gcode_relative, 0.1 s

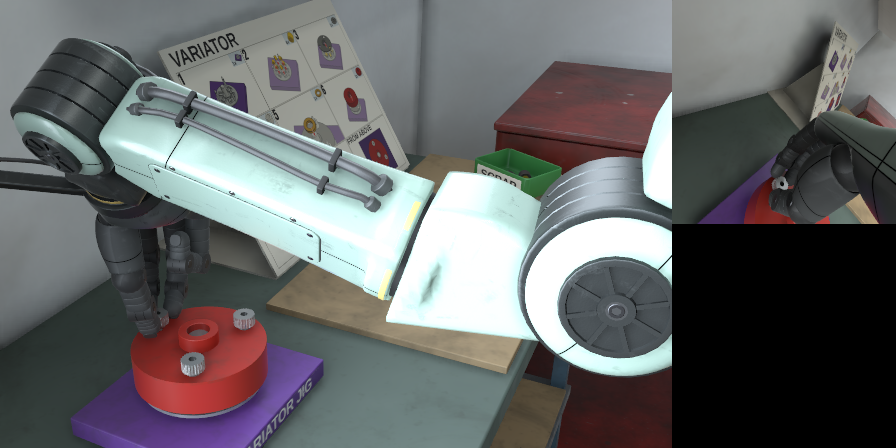R 682 -9 896, 0 0 -100, 37 -93 0, 13, tips 18 39 148, 31 71 150, 8 73 150, -13 51 68. Camera 238 451 1278, 44 -79 -43, -88 -48 0

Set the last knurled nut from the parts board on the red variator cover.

G91 G1 X0.1 Y-0.1 Z0.6 A0.2 B0.1 C7.9 S14.7
M100 (thumb) 0.1 -1.5 0.0
M100 (index) 0.2 1.5 0.2
M100 (middle) 0.0 2.2 0.0
